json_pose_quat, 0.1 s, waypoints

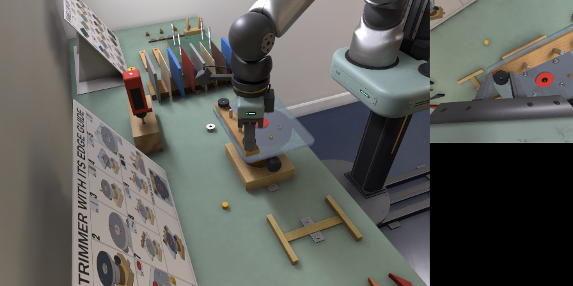R 609 307 174, 0 0 -100, -39 -92 0, 31. Base. Camera 836 805 641, -22 -72 -66, -94 33 -5
{"arm": {"position": [0.609, 0.307, 0.174], "rotation": [0.001, 0.980, -0.197, -0.001], "gripper": 0.031}, "base": [0.000, 0.000, 0.000]}

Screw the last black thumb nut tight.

{"arm": {"position": [0.622, 0.303, 0.174], "rotation": [-0.002, 0.980, -0.197, -0.008]}}
